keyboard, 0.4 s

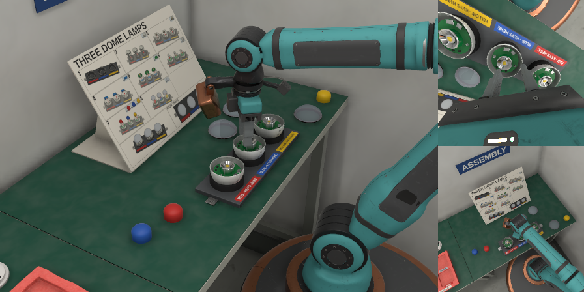R 63 726 1101, 0 100 0, 16 0 -99, 40. Camera 1612, 0 57 82, 100 0 0

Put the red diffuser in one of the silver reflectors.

> a55 r9 s64
